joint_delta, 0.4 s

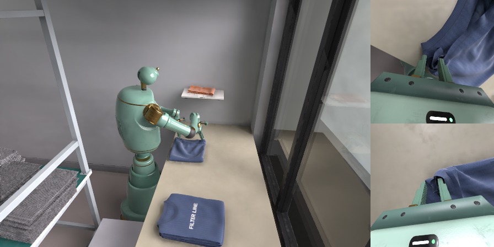R joints 59 8 -72 75 69 -116 -49, 530 -64 849, 28 -24 -93, -54 -84 5, 29. L joints 41 29 -66 116 78 -104 -79, 354 52 850, 7 -26 -96, -7 -97 25, 29. Torso joints 361. Base. Camera -289 -1525 1877, 36 81 -47, 91 -40 1

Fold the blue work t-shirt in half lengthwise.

R511499511517501508496505 L537501487520543439565505 B500500500
